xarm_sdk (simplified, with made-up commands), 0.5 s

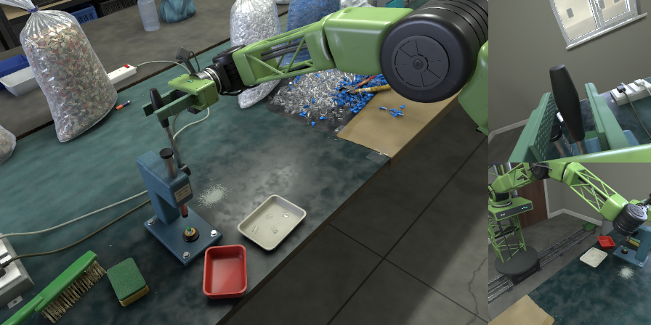R 1144 267 354, 0 100 0, 99 0 -14, 40. Base. Camera 524 545 753, 59 -48 -65, -69 -71 -10
arm.set_servo_cartesian([1144.4, 266.5, 353.7, -91.5, -82.0, 1.7])
arm.set_gripper_position(330)
base.move(0.0, 0.0, 0.0)

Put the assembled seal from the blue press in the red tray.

arm.set_servo_cartesian([1132.5, 211.4, 306.8, -102.9, -82.8, 13.0])
arm.set_gripper_position(279)
